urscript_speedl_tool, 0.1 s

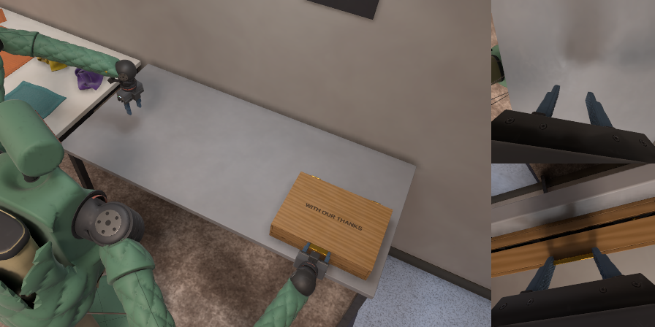R 318 1375 708, 41 45 79, -89 0 46, 70. L -447 1296 1352, 0 100 0, 57 0 82, 50. Base. Camera 2258, 3 78 63, 100 -4 0

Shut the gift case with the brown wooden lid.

speedl(in_tool([0.009, -0.003, 0.005, 0.00, 0.00, 0.00]), a=5) # right
rq_move(128) # right
speedl(in_tool([0.000, 0.000, 0.000, 0.00, 0.00, 0.00]), a=5) # left
rq_move(139) # left
set_base([0.000, 0.000, 0.00])
